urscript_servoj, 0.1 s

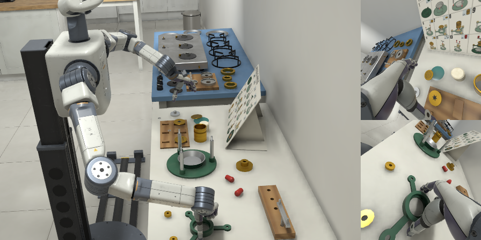R joints 20 54 -31 70 98 -72 -92, 465 -407 19, 0 0 -100, 17 99 0, 96, tips 15 -12 123, 24 105 124, 6 106 125, -10 40 66, -21 39 60. L joints 44 71 -66 128 31 -91 103, 442 355 171, 0 0 -100, -70 -71 0, 96, tips 15 28 114, 21 -122 114, 4 -123 115, -12 -122 112, -29 -119 91. Torso joints 739. Base. Camera 390 -1559 1047, 1 89 -47, 100 -4 -4
servoj([0.3547, 0.9453, -0.5347, 1.2163, 1.7182, -1.2531, -1.6079]) # right
rq_move(0) # right
set_thumb([0.015, -0.012, 0.123]) # right
set_index([0.024, 0.105, 0.124]) # right
set_middle([0.006, 0.106, 0.125]) # right
set_ring([-0.010, 0.040, 0.066]) # right
set_little([-0.021, 0.039, 0.060]) # right
servoj([0.7634, 1.2433, -1.1470, 2.2379, 0.5335, -1.5872, 1.7944]) # left
rq_move(0) # left
set_thumb([0.015, 0.028, 0.114]) # left
set_index([0.021, -0.122, 0.114]) # left
set_middle([0.004, -0.123, 0.115]) # left
set_ring([-0.012, -0.122, 0.112]) # left
set_little([-0.029, -0.119, 0.091]) # left
set_torso([0.739])
set_base([0.000, 0.000, 0.0000])

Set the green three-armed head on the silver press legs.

servoj([0.3557, 0.9444, -0.5353, 1.2145, 1.7170, -1.2532, -1.6083]) # right
set_thumb([0.015, -0.010, 0.124]) # right
set_index([0.024, 0.102, 0.125]) # right
set_middle([0.006, 0.104, 0.125]) # right
set_thumb([0.015, 0.028, 0.113]) # left
set_index([0.021, -0.121, 0.114]) # left
set_middle([0.004, -0.123, 0.114]) # left
set_ring([-0.012, -0.123, 0.111]) # left
set_little([-0.028, -0.119, 0.090]) # left
set_base([0.000, 0.000, -0.0001])
